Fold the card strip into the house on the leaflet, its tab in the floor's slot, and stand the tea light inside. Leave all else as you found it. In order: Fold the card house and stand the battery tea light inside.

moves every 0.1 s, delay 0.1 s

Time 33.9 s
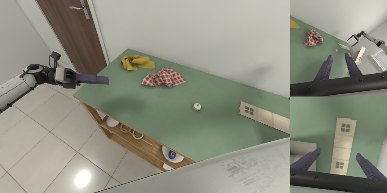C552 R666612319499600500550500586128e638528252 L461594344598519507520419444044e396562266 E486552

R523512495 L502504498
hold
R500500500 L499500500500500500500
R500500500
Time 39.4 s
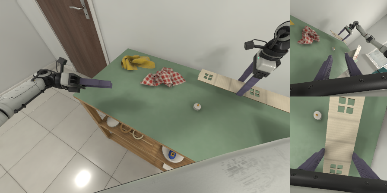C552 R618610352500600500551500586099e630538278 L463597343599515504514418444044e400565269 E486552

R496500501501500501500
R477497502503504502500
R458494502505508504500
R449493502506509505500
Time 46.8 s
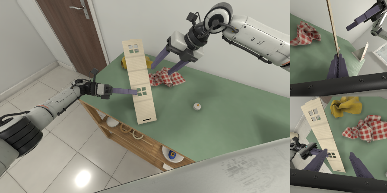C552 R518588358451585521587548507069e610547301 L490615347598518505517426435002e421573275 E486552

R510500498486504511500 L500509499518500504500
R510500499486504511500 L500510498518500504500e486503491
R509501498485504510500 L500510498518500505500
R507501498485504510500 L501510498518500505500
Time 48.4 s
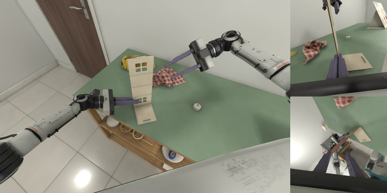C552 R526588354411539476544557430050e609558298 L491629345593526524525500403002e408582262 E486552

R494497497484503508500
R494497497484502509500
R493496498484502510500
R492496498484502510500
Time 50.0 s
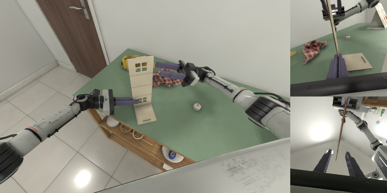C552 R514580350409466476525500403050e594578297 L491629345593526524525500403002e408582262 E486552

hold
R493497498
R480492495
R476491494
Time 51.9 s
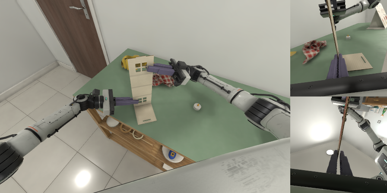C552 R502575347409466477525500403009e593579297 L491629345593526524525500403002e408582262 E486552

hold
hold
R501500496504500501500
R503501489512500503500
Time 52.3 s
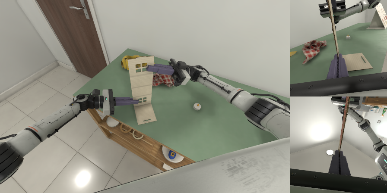C552 R502575347409466477525500403002e593579297 L491629345593526524525500403002e408582262 E486552

R504502484517500504500
R504503484518500504500
R504504484518500504500
R504505484518500504500
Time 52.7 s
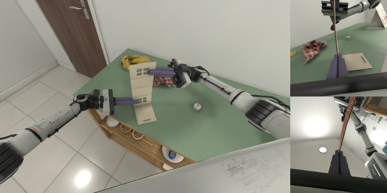C552 R504576341411466469524522406002e594580296 L491629345593526524525500403002e408582262 E486552

R504506484518500504500
R504507484518500504500
R504509485518500504500
R504510485518500504500
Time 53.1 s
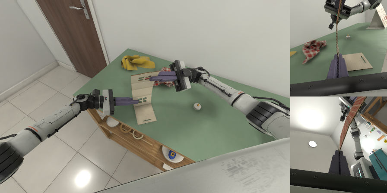C552 R506578334413470461521549415002e595581294 L491629345593526524525500403002e408582262 E486552

R503511486518500504500
R503511487518500504500
R503512488518500504500
R503512488518500504500
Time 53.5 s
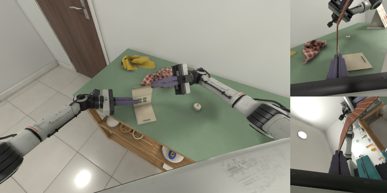C552 R507582328415475453517571432002e595582293 L491629345593527524525500403002e408582262 E486552

R503512488518500504500
R503513489518500504500
R502513490518500504500
R502513490518500504500
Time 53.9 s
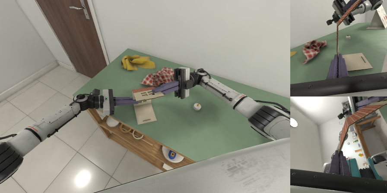C552 R509588323417484447511588454002e596583292 L491629345593526524525500403002e408582262 E486552

R502513491518500504500
R502514492518500505500
R502514493519500505500
R502514493518500504500
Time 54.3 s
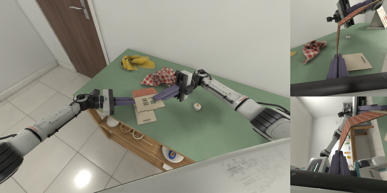C552 R510594319417493444505598480002e598584290 L491629345593526524525500403002e408582262 E486552

R502514494518500504500
R501515495518500505500
R501515496518500505500
R501514496518500504500
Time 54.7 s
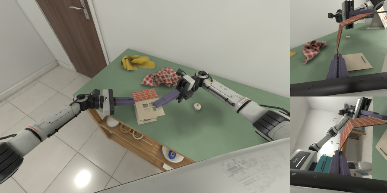C552 R510600316418503444498600508002e599584288 L491629345593526524525500403002e408582262 E486552

R501514497519500504500
R501514498519500505500
R500514499518500505500
R500514500518500504500
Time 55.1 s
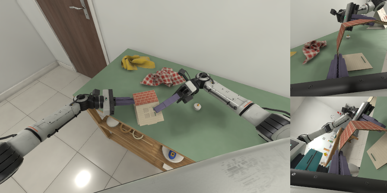C552 R511606315417512446491593535002e601585286 L491629345593526524525500403002e408582262 E486552

R500514500518500504500
R500513501518500505500
R500513502518500505500
R500513502518500505500
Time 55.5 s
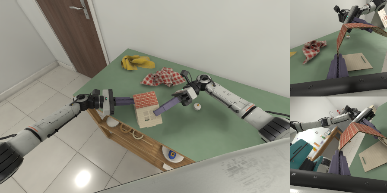C552 R511612315416521450485579559002e602586283 L491629345593526524525500403002e408582262 E486552

R499512503518500505500
R499513504518500505500
R499512505518500505500
R499511505518500505500
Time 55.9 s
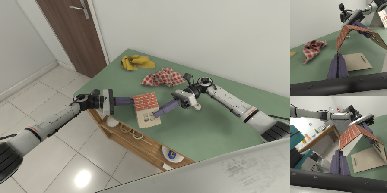C552 R510618316414528457479559578002e603587280 L491629345593527524525500403002e408582262 E486552

R498511506518500505500
R498511507518501505500
R498510507518501505500
R498510508518500505500
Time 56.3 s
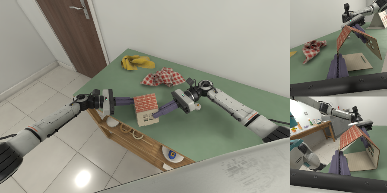C552 R510623319412532465476534591002e604589277 L491629345593527524525500403002e408582262 E486552

R498509509518500505500
R498509508518500504500
R498507506514500503500
R499503503
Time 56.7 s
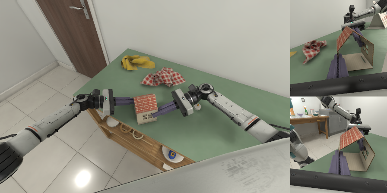C552 R509627322410534474475506597002e604591274 L491629345593526524525500403002e408582262 E486552

R500501501501500501500
hold
hold
hold
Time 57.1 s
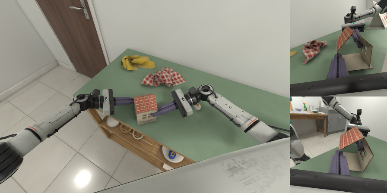C552 R509628323409534476475500597002e603592273 L491629345593527524525500403002e408582262 E486552

R500500501
hold
R499502501
R499504500
R500504500
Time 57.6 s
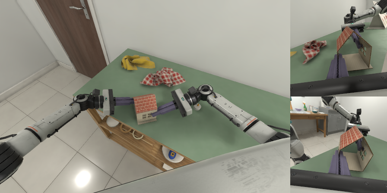C552 R508629324409534476475500597002e603592274 L491629345593527524525500403002e408582262 E486552

R500505500
hold
hold
R500501500
R500500500 L500499500500500499528
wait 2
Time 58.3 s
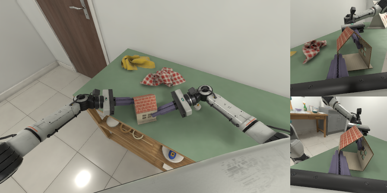C552 R508630324409534476475500597002e602592273 L491629345593527524525500403002e408582262 E486552

hold
hold
hold
R500499499
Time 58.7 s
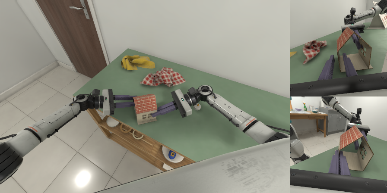C552 R509630324409534476475500597002e602592274 L491629345593526524525500403030e408582261 E486552

R500497499
R500496500
R500497501
hold
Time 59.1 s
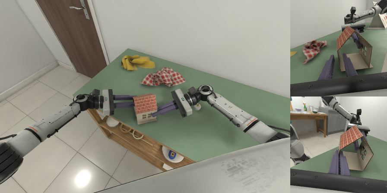C552 R508629323409534476475500597002e603592273 L491629345593526524525500403030e408582261 E486552

R500499500
hold
R500501500
R500503500
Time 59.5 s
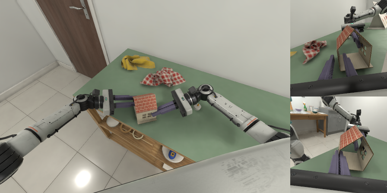C552 R508628324409534476475500597002e603592274 L491629345593526524525500403030e408583261 E486552

R500504500500500500528
R500503500
hold
hold
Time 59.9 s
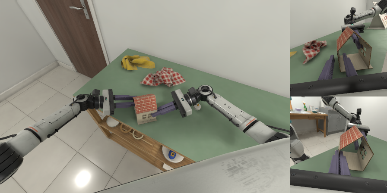C552 R508629324409534476475500597011e603592274 L491629345593526524525500403030e408583261 E486552

hold
hold
R502500500 L498500499
R513495503 L487497496
R526490507500500499536 L475492494500500500540
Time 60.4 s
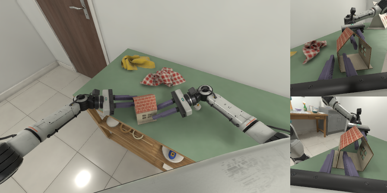C552 R509629324409534476475500597030e603592273 L491629344593526524525500403030e408582261 E486552

R535489509501500497500 L470488493
R540489510502500495500 L473485493
R546490512502499493500 L476482494
R550491515502499491500 L478479495
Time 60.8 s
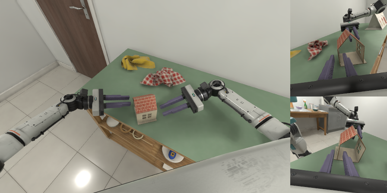C552 R523625327411538477475500597032e610586274 L479624341593526525526500403034e399580257 E486552

R552494516502500490500 L479479494
R553495516502500491500 L481480494
R553496515502499492500 L488487497
R552497516502499491500
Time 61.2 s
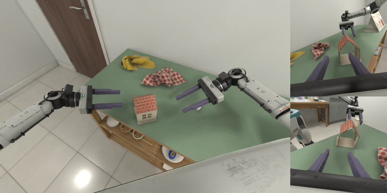C552 R546622334417551478475500597066e617576276 L470615339593526525526500403070e391575252 E486552

R552500517502499491500
R553502517502499491500
R552505516502500492500
R548508516502500493500
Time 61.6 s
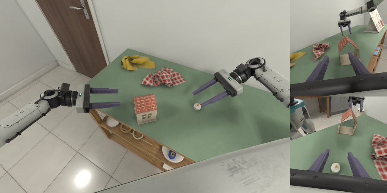C552 R569621342424562479473500596066e618569282 L469614339593526524525500403070e391574252 E486552

R530513510
R510516504
R500512501
hold
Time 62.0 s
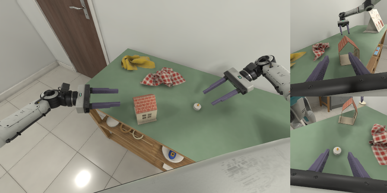C552 R583626346428566480473500596066e614568288 L469614339593526524525500403070e391574252 E486552

hold
hold
R490512494
R480523489
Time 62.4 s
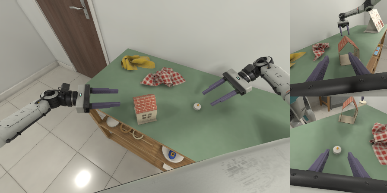C552 R583627346428566480473500596066e614568288 L469614339593526524525500403070e391575252 E486552

R477524490
R480519494
R485514496
R490509497
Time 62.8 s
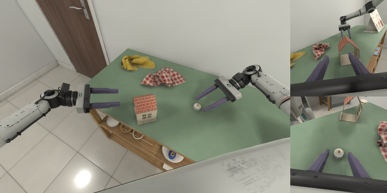C552 R574637342428567480473500596066e614573284 L469614339593526524525500403070e391575252 E486552

hold
R499501499
R500500500500500500464
hold
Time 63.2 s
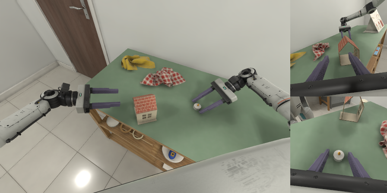C552 R571639341428567480473500596066e614574283 L469614339593526524525500403070e391575252 E486552

R500500500
hold
hold
hold
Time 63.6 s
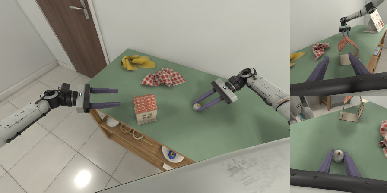C552 R571639342428566480473500596036e614574283 L469614339593526524525500403070e391575252 E486552

hold
R500500500500500500492
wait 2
R493494500
R484489499
R472492499
R463497499
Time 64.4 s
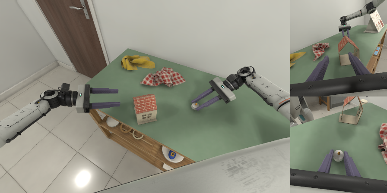C552 R566636341428567480473500596036e615574282 L469614339593526524525500403070e391575252 E486552

R458499498500501500500
R458499498
R458499498
R458499499
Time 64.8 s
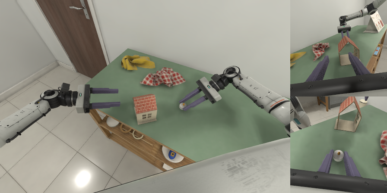C552 R548636340428567481474500597036e613577281 L469614339593526524525500403070e391575252 E486552

R458499499
R458500498
R459500498500501500500
R462499498
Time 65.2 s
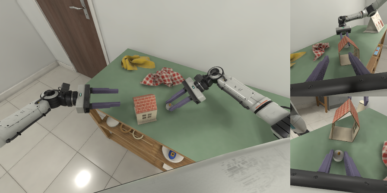C552 R529636339428567481474500597036e608581284 L469614339593526524525500403070e391575252 E486552

R476499499
hold
hold
hold
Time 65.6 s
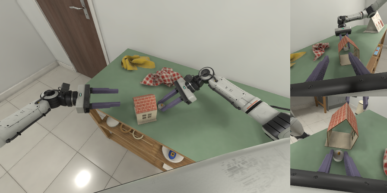C552 R521635339428567481475500597036e604583285 L469614339593526524525500403070e391575252 E486552

hold
R484500496
R468501492
R462502491
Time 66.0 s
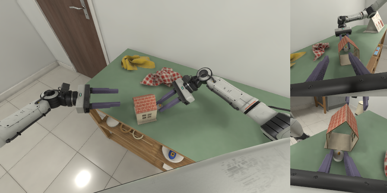C552 R516636338428567481475501597036e603583285 L469614339593526524525500403070e391575252 E486552

R464502492e483511501
R468502492
R474504493
R484505496
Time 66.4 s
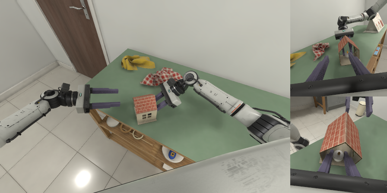C552 R501637334428567481475500597036e596588287 L469614339593526524525500403070e391575252 E486552

R494505498
hold
R500501500
hold
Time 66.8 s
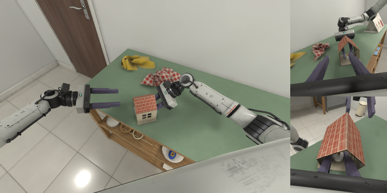C552 R499638333428567481475500597036e594589287 L469614339593526524525500403070e391575252 E486552

hold
R500500500500500500512
hold
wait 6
R507497501
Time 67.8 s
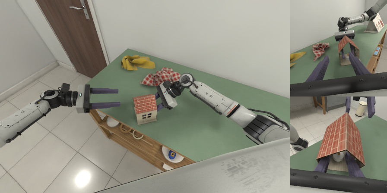C552 R499638333428567481475500597048e593589287 L469614339593526524525500403070e391575252 E486552

R519491504
R527486507
R529484508
R533482508
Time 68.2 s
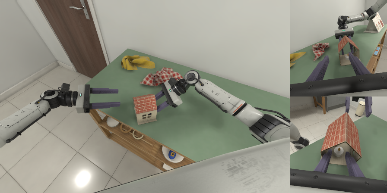C552 R506635335428567481475500597048e598587287 L469614339593526524525500403070e391575252 E486552

R540478509
R542472510
R539466511
R533465509500500500532
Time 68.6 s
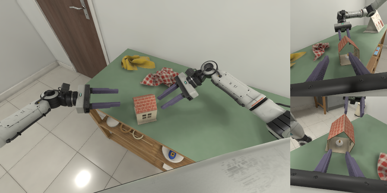C552 R522625339428567482475500597048e607580286 L469614339593526524525500403070e391575252 E486552

R525468506
R519472504
R516475504
R512482503
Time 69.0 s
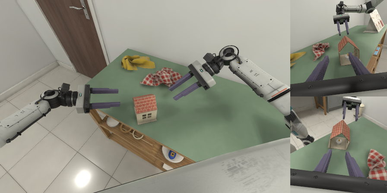C552 R534611342428567482475500597049e613572286 L469614339593526524525500403070e391575252 E486552

R506492501
hold
hold
hold
